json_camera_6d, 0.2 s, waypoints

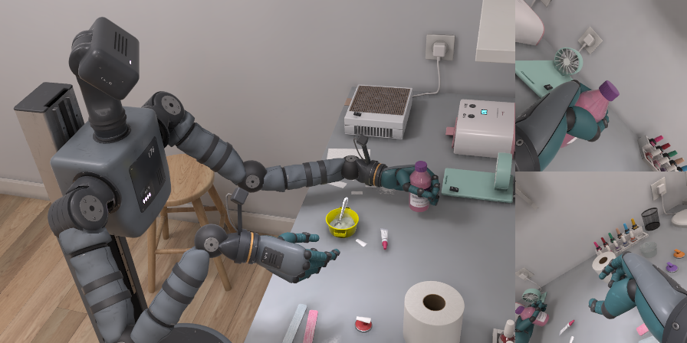R 128 144 1203, 76 -8 65, 62 42 -67, 26, tips 15 18 124, 15 75 125, 6 43 74, -10 40 66, -22 39 59. L 407 55 1445, 39 58 -72, -91 35 -21, 0, tips 17 -40 120, 21 -54 122, 5 -44 120, -12 -53 122, -26 -60 108. Camera 1041, -11 -80 -60
{"right": {"position": [0.128, 0.144, 1.203], "rotation": [0.219, -0.907, -0.361, 0.617, 0.415, -0.669], "gripper": 0.026, "thumb": [0.015, 0.018, 0.124], "index": [0.015, 0.075, 0.125], "middle": [0.006, 0.043, 0.074], "ring": [-0.010, 0.040, 0.066], "little": [-0.022, 0.039, 0.059]}, "left": {"position": [0.407, 0.055, 1.445], "rotation": [-0.129, -0.737, -0.663, -0.911, 0.352, -0.214], "gripper": 0.000, "thumb": [0.017, -0.040, 0.120], "index": [0.021, -0.054, 0.122], "middle": [0.005, -0.044, 0.120], "ring": [-0.012, -0.053, 0.122], "little": [-0.026, -0.060, 0.108]}}

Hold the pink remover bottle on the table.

{"right": {"position": [0.128, 0.145, 1.203], "rotation": [0.219, -0.906, -0.362, 0.617, 0.416, -0.669], "gripper": 0.026, "thumb": [0.015, 0.018, 0.125], "index": [0.015, 0.076, 0.125], "middle": [0.006, 0.043, 0.074], "ring": [-0.010, 0.040, 0.066], "little": [-0.022, 0.039, 0.059]}, "left": {"position": [0.398, 0.036, 1.425], "rotation": [-0.129, -0.737, -0.664, -0.911, 0.352, -0.214], "gripper": 0.000, "thumb": [0.017, -0.069, 0.106], "index": [0.020, -0.041, 0.117], "middle": [0.005, -0.044, 0.119], "ring": [-0.012, -0.053, 0.122], "little": [-0.026, -0.056, 0.108]}}
